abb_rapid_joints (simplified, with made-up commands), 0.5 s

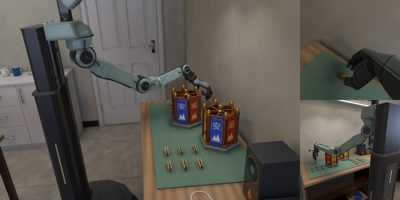R joints -28 49 52 -21 -67 33, 808 332 86, 5 -1 -100, 100 -5 5, 34, tips 20 30 148, 31 83 150, 8 83 150, -13 49 79. Torso joints 564. Base. Camera 394 -1309 774, 2 93 -38, 100 -5 -7
MoveAbsJ [-28.4,49.3,51.6,-21.4,-67.1,33.5], v10, fine, tool0;
g_MoveTo 33.8;
Set_thumb [19.7,30.0,148.2];
Set_index [30.9,82.8,149.6];
Set_middle [8.4,83.0,149.9];
Set_ring [-13.4,48.5,79.4];
Set_torso [564.3];
Set_base [0.0,0.0,0.0];

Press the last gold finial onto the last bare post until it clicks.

MoveAbsJ [-28.3,50.7,47.3,-22.3,-64.2,35.7], v40, fine, tool0;
g_MoveTo 34.0;
Set_thumb [19.5,29.4,148.4];
Set_index [30.9,83.0,149.6];
Set_middle [8.4,83.2,149.9];
Set_ring [-13.4,48.4,79.2];
